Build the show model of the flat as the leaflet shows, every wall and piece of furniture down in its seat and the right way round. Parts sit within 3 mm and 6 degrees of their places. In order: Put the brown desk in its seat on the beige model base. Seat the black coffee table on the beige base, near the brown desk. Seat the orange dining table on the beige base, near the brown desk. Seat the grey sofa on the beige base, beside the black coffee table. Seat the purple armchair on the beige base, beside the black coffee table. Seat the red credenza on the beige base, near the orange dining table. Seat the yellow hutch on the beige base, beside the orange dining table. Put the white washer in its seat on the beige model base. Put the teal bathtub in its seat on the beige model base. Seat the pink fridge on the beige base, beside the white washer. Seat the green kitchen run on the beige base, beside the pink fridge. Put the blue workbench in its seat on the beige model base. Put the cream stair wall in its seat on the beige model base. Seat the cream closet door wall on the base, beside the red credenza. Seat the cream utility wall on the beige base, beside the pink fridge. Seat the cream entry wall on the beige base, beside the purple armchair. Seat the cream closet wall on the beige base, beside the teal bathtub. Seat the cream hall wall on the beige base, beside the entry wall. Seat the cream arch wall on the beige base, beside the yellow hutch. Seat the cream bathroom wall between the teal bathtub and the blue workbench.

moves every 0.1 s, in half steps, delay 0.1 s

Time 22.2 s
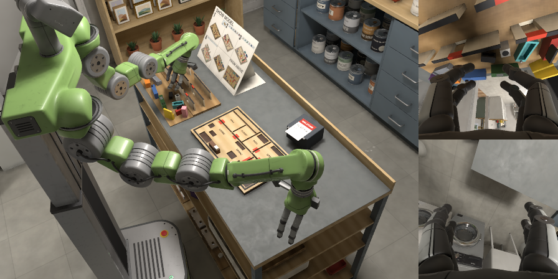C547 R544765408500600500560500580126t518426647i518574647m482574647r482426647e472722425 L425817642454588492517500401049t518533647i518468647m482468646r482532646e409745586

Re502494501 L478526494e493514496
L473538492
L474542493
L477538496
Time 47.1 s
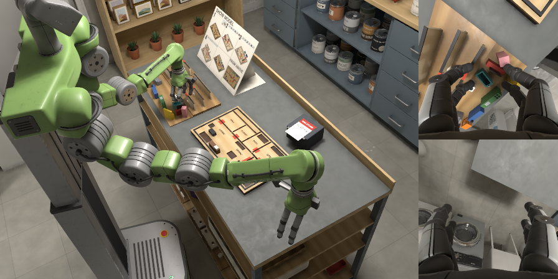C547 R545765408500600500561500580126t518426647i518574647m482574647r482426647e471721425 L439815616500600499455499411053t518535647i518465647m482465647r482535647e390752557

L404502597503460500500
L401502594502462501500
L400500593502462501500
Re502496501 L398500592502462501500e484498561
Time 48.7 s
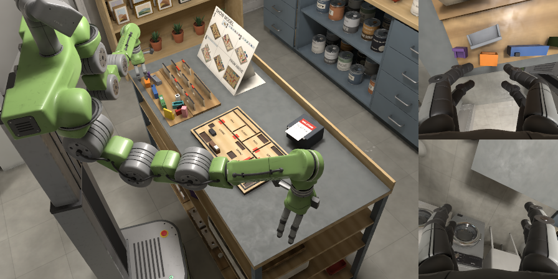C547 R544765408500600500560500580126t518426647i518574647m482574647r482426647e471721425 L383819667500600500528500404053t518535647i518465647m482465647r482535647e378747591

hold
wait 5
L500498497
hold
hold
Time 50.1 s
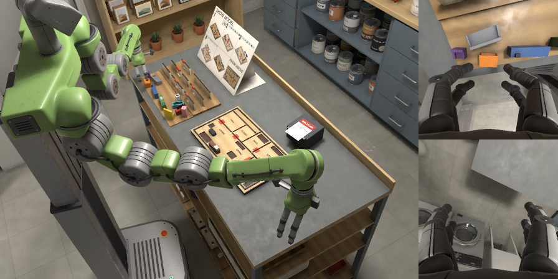C547 R544765408500600500560500580126t518426647i518574647m482574647r482426647e471721425 L383820667500600500527500404053t518535647i518465647m482465647r482535647e378747591

L498538499
L498528499
L500516497
L498506499
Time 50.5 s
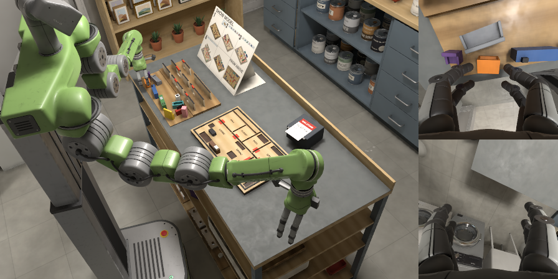C547 R544765408500600500560500580126t518426647i518574647m482574647r482426647e471721425 L383829667500600499526499404053t518535647i518465647m482465647r482535647e379749592

hold
L498500499
hold
L498498499
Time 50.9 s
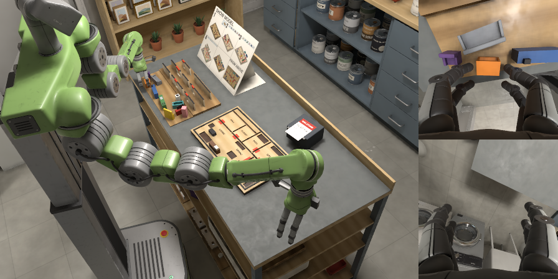C547 R544765408500600500561500580126t518426647i518574647m482574647r482426647e471721425 L384830667500600499526500404053t518535647i518465647m482465647r482535647e379750592

Lt500492500i500508500m500502500r500498500
hold
Li500507500
hold
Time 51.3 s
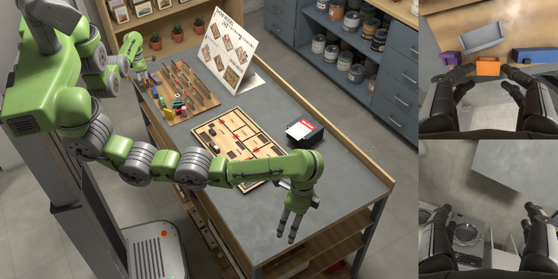C547 R544765408500600500560500580126t518426647i518574647m482574647r482426647e471721425 L384830667500600500526500404042t518529647i518471647m482467647r482533647e379750592

Lt500497500i500504500
Lt500496500i500506499
Lt500494500i500507499
Lt500494499i500508498
Lt500493498i500509497
Lt500493497i500510497
hold
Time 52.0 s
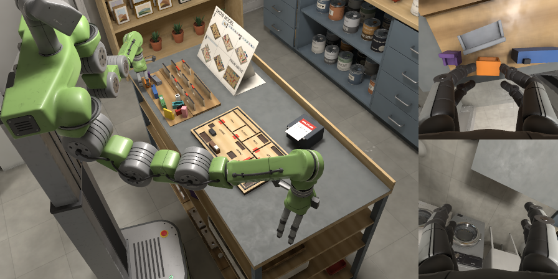C547 R544765408500600500561500580126t518426647i518574647m482574647r482426647e471721425 L384830667500600499526500404038t518526647i518473647m482467647r482533647e379750592

hold
hold
L500486497
L501470496501502498500
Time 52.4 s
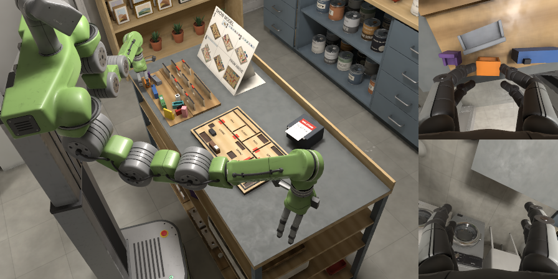C547 R544765408500600500561500580126t518426647i518574647m482574647r482426647e471721425 L384829667500600499526499404038t518526646i518473647m482467647r482533647e379750592

L511448488500508500500
L525430474500516500500
L550428456500532500500
L572440436500546500500
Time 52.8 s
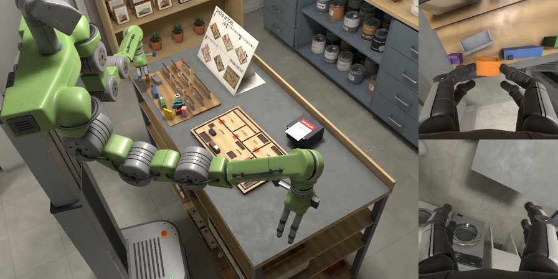C547 R544765408500600500561500580126t518426647i518574647m482574647r482426647e471721425 L387818664500600501518501402038t518526646i518473647m482467647r482533647e379748588

L590460422499554502500
L598480413497560500500
L599494411497562500500
L598500410498562499500
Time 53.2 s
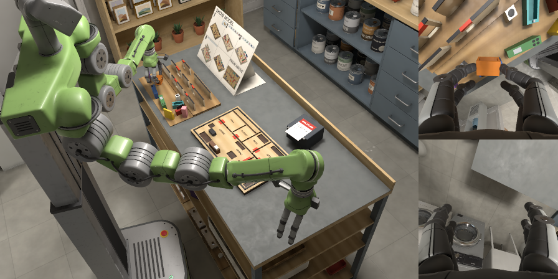C547 R545765408500600500561500580126t518426647i518574647m482574647r482426647e471721425 L407811647499600501478501403038t518526646i518473647m482467647r482533647e385748575

L596502409498564499500
L595502408497564500500
L592502405497562500500
L592502402498564499500
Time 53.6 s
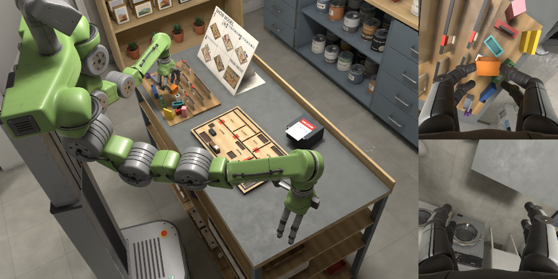C547 R544765408500600500561500580126t518426647i518574647m482574647r482426647e471721425 L427811628499600501437500422038t518526646i518473647m482467647r482533647e388750563

L589504399498564499500
L587502398498564499500
L584502395497562500500
L581502396498562499500
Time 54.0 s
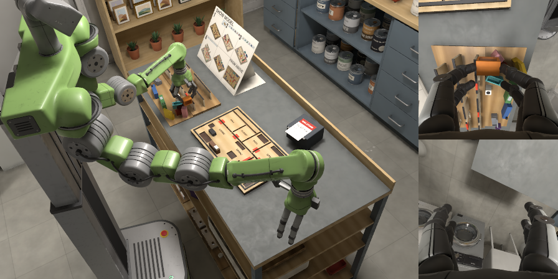C547 R544765408500600500561500580126t518426647i518574647m482574647r482426647e471721425 L446811607499600502409500458038t518526646i518473647m482467647r482533647e390751554

L580504394498564499500
L578504393498564499500
L580502391497562500500
L577502392497562500500
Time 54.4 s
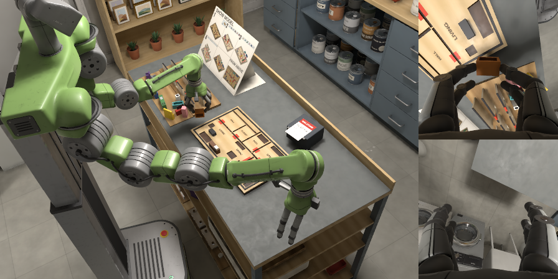C547 R544765408500600500561500580126t518426647i518574647m482574647r482426647e471721425 L463812585499600502400499503038t518526646i518473647m482467647r482533647e393751550

L577502392498564499500
L577502392498564499500
L577502392498562499500
L574506395498560499500
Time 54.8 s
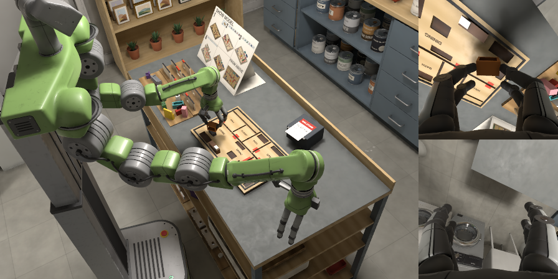C547 R545765408500600500561500580126t518426647i518574647m482574647r482426647e471721425 L480812562500600502412499547038t518526646i518473647m482467647r482533647e403751546

L569514403497556497500
L564520412497552497500
L551530427498542499500
L538536445498532499500
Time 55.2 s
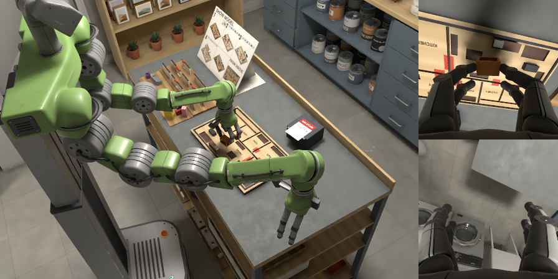C547 R545765408500600500561500580126t518426647i518574647m482574647r482426647e471721425 L494816542500600501437499577038t518526646i518473647m482467647r482533647e415751541

L521538468498520499500
L510534485500510497500
L502522494500504497500
L497510500498502499500
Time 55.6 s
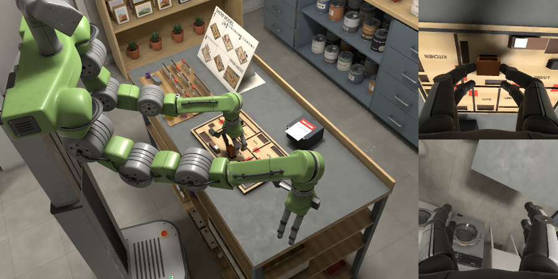C547 R545765408500600500561500580126t518426647i518574647m482574647r482426647e471721425 L499824536501600501447499585038t518526646i518473647m482467647r482533647e421752538

L499504502
hold
hold
hold
L496498502
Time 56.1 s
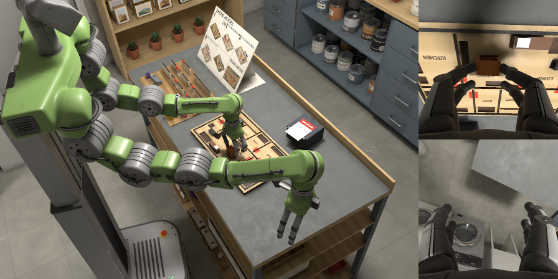C547 R545765408500600500561500580126t518426647i518574647m482574647r482426647e471721425 L499825536501600501447500585038t518526646i518473647m482467647r482533647e422753538

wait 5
L497498503
hold
hold
hold
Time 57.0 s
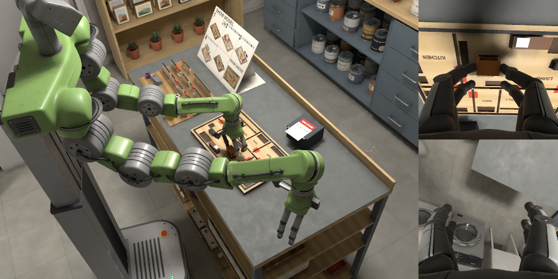C547 R545765408500600500561500580126t518426647i518574647m482574647r482426647e471721425 L499824536501600501447500585038t518526646i518473647m482467647r482533647e421753538

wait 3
L496504502501500498500
L496508502501498498500
L496510502
L497508500
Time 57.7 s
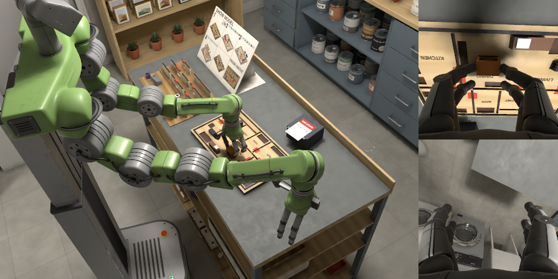C547 R545765408500600500561500580126t518426647i518574647m482574647r482426647e471721425 L499826536501600501447500585038t518526646i518473647m482467647r482533647e421753538

L496508502500500497500
L496506502
L497504503
L499504502500500500500
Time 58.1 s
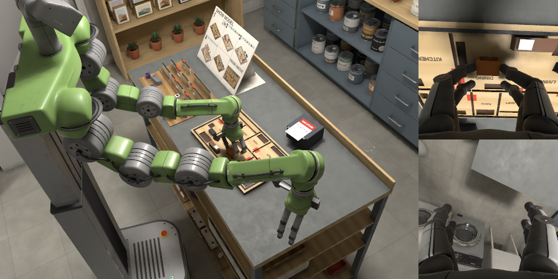C547 R545765408500600500561500580126t518426647i518574647m482574647r482426647e471721425 L499828536502600501447500585038t518526646i518473647m482467647r482533647e420754538

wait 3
Lt500500501i500501500
Lt500500501i500500501
Lt500501500i500499500m500499500r500501500
Lt500501499i500499500m500498500r500502500
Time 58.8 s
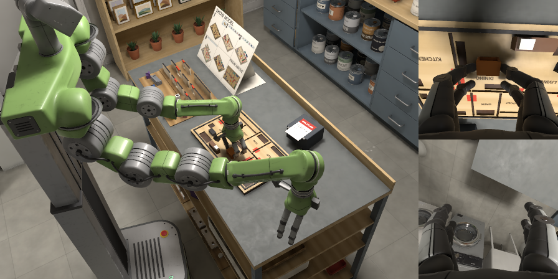C547 R545765408500600500560500580126t518426647i518574647m482574647r482426647e471721425 L499828536502600501447500585040t518528647i518472647m482467647r482533647e421754538

Lt500502499i500498499m500497500r500503500
Lt500503500i500497500m500496500r500504500
Lt500510500i500490500m500491500r500509500
Lt500510500i500490500m500493500r500507500
Lm500497500r500503500
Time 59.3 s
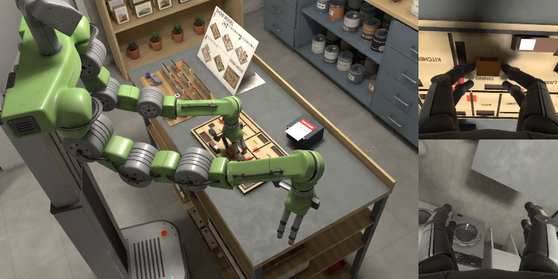C547 R545765408500600500561500580126t518426647i518574647m482574647r482426647e471721425 L499828536502600501447500585049t518533647i518467647m482462647r482538647e420754538

Lm500501500r500499500
hold
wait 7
Lt500495500i500505500m500505500r500495500
L497494500
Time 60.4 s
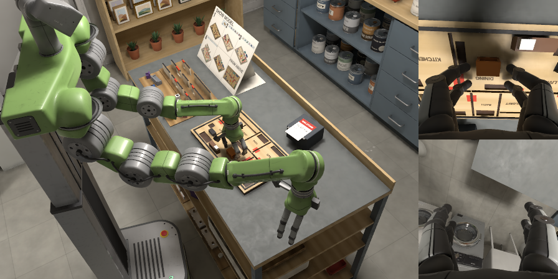C547 R545765408500600500561500580126t518426647i518574647m482574647r482426647e471721425 L499828536502600501447500585064t518539646i518460647m482460647r482540647e420754538

L497484500i500505500m500505500r500495500
L496472502t500496499i500506499m500506499r500494499
L491462511500496500500t500489498i500515497m500516497r500484497
L480458525500492500500t500500501i500500501m500501500r500499500
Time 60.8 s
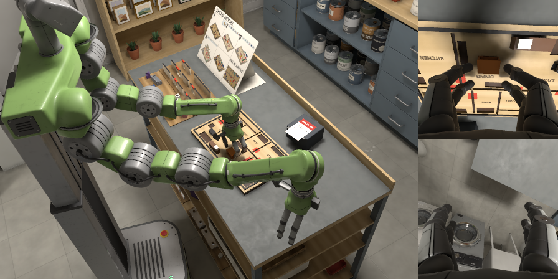C547 R545765408500600500561500580126t518426647i518574647m482574647r482426647e471721425 L499825536502600501447500585052t518534646i518466646m482466647r482534647e420754538

L461464551499484502500i500496501m500496501r500504501
L441474576499476502500t500505501
L425486597500468500500t500502500
L419494607500464500500
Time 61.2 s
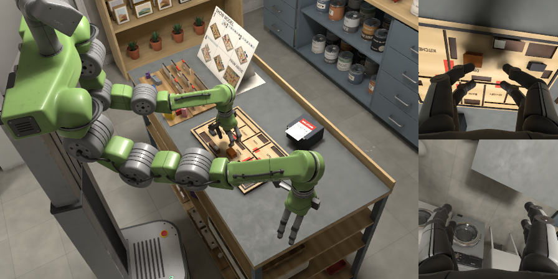C547 R545765408500600501561500580126t518426647i518574647m482574647r482426647e471721425 L492818546502600501437500578050t518533647i518467647m482467647r482532647e412753542

L418496609500464503500r500501500
L418498609500462503500
L418498609502462501500
L418498609502464501500
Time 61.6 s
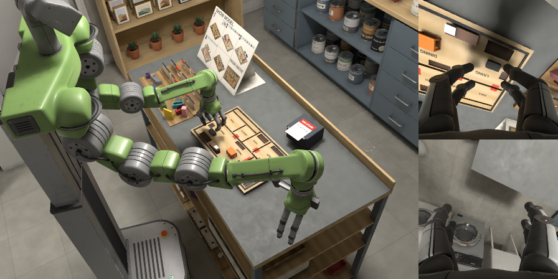C547 R544765408500600500560500580126t518426647i518574647m482574647r482426647e471721425 L475817569502600501419501558052t518534647i518466647m482467647r482534647e399754546

L416498610500464503500
L416500610500464503500
L416498610502462501500
L418498609502462501500
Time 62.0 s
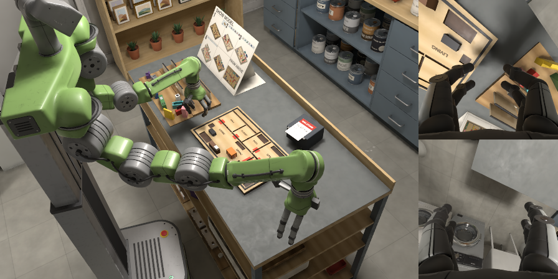C547 R544765408500600501560500580126t518426647i518574647m482574647r482426647e471721425 L457816592501600501406500535052t518534647i518466647m482467647r482534647e391754550

L416498610500462500500
L418498609500464500500
L416498610502464501500
L416498610502464501500
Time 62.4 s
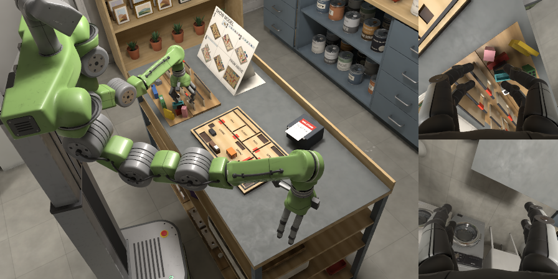C547 R544765408500600500560500580126t518426647i518574647m482574647r482426647e471721425 L440816614501600500400501508052t518534647i518466647m482467647r482534647e389753556

L416498610502462501500
L419498610502462501500
L418498612502464501500
L416498610502464501500
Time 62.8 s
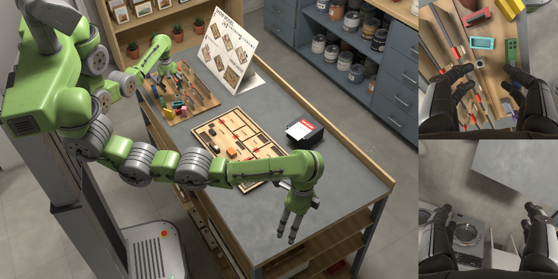C547 R544765408500600500560500580126t518426647i518574647m482574647r482426647e471721425 L423816637501600500402500481052t518534647i518466647m482467647r482534647e389752568

L420498606502464501500
L424498601502466501500
L435500586503472500500
L445504572503476500500
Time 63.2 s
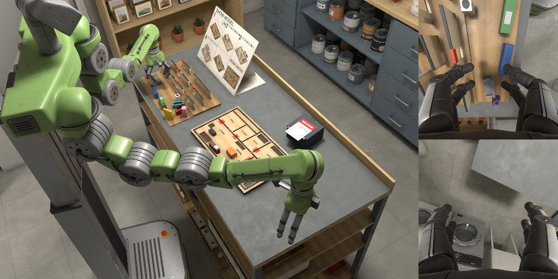C547 R544765408500600500561500580126t518426647i518574647m482574647r482426647e471721425 L406816660500600499410500456052t518534647i518466647m482467647r482534647e387747586

L461508554502482501500
L473508537502488501500
L484508521503494500500
L493506508503496500500
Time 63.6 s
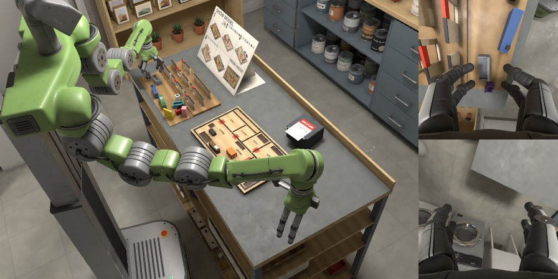C547 R544765408500600500561500580126t518426647i518574647m482574647r482426647e471721425 L397818672500600499417499444052t518534647i518466647m482467647r482534647e384743597

L499502502
hold
hold
hold
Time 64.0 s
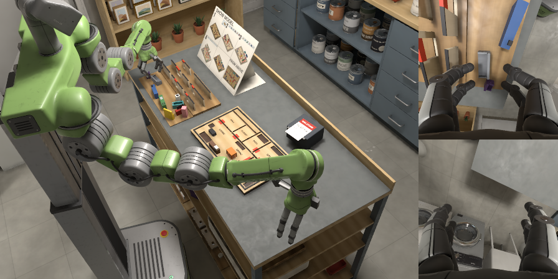C547 R544765408500600500560500580126t518426647i518574647m482574647r482426647e471721425 L396819673500600500418500443052t518534647i518466647m482467647r482534647e384743598

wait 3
L500498494
hold
L500498497
hold
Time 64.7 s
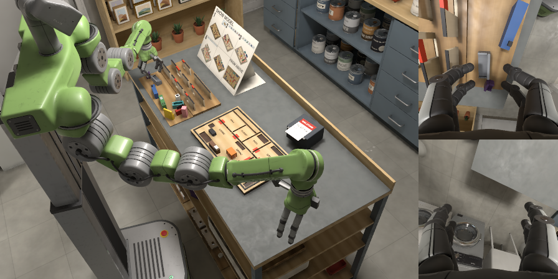C547 R544765408500600500560500580126t518426647i518574647m482574647r482426647e471721425 L396819673500600500418500443052t518534647i518466647m482467647r482534647e384744597

hold
L497508497t500497500i500503500m500503500r500497500
L497518497t500491500i500508500m500508500r500492500
L497532497t500488500i500512500m500512500r500488500
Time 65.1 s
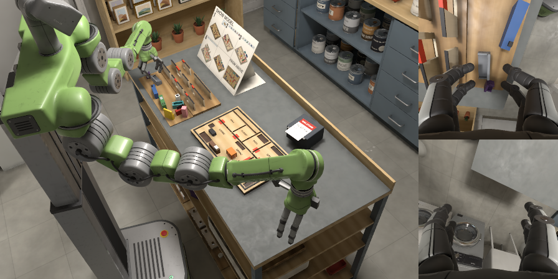C547 R544765408500600500561500580126t518426647i518574647m482574647r482426647e471721425 L396820673500600500418500443049t518532647i518468647m482468647r482532647e384744597

L497540500t500487500i500512500m500512500r500488500
L498538499t500497499i500504499m500504499r500496499
L498528499t500488496i500516495m500516495r500484495
L498514499t500497500i500504500m500504500r500496500
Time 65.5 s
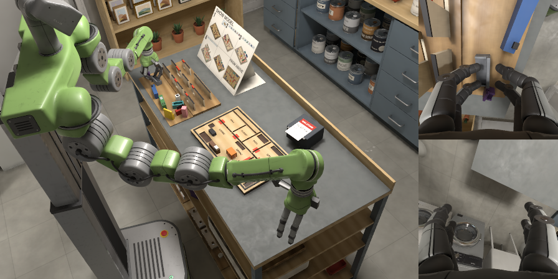C547 R544765408500600500561500580126t518426647i518574647m482574647r482426647e471721425 L396828673500600500418500443025t518520646i518479646m482479646r482521646e384746599

L498506499t500494499i500508498m500508498r500492498
L498502499t500486495i500519492m500519492r500481492
Lt500498500i500503500m500503500r500497500
Lt500507503i500492504m500492504r500508504
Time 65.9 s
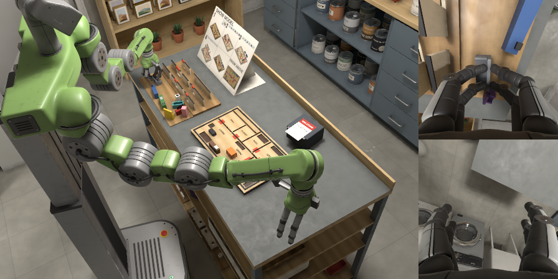C547 R544765408500600500561500580126t518426647i518574647m482574647r482426647e471721425 L396830673500600500418500443003t518510644i518492643m482491643r482509643e384747599

Lt500508503i500490504m500490504r500509504
Lt500501501i500497502m500498502r500505502
Lt500495500i500504500m500505500r500501500
Lr500499500
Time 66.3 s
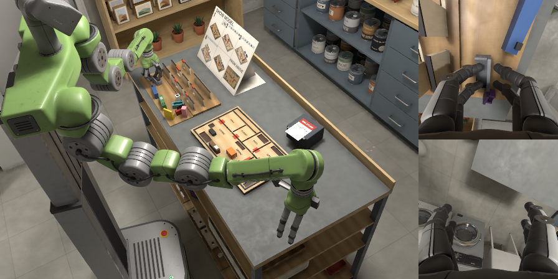C547 R544765408500600500560500580126t518426647i518574647m482574647r482426647e471721425 L396830673500600500418500443016t518516647i518484647m482484647r482517647e384747599

Lt500495500i500505500m500506500
Lt500495500i500505500m500505500r500499500
Lt500495500i500505500m500506500
Lt500498499i500502499m500502499r500497499
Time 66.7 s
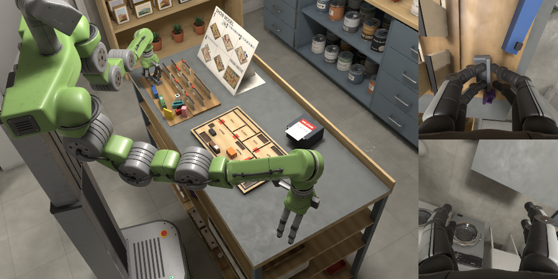C547 R544765408500600500561500580126t518426647i518574647m482574647r482426647e471721425 L396830673500600500418500443005t518510647i518489647m482491647r482516647e384747599

Lt500494497i500509496m500508496r500490497
Lt500489494i500517491m500514492r500483493
Lt500486493i500520490m500518491r500482492
Lm500517491
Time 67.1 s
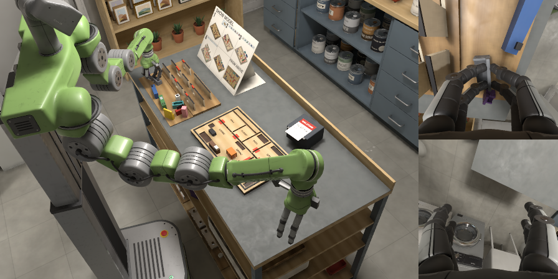C547 R544765408500600500560500580126t518426647i518574647m482574647r482426647e471721425 L396830673500600500418500443002t518509646i518491646m482494646r482512646e384747599

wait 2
L500484497
L501470496
L510448485500502500500
L521430470
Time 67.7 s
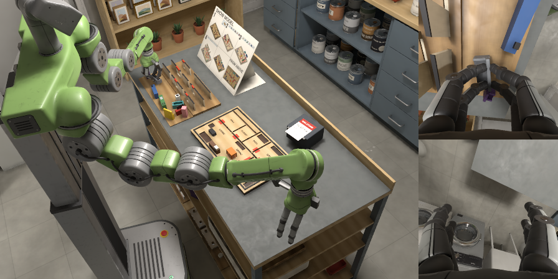C547 R544765408500600500561500580126t518426647i518574647m482574647r482426647e471721425 L397827673500600500418500443002t519508646i518491646m482494646r482512646e384746598

L541428448
L560438425500502500500
L575458409
L583476403497502500500
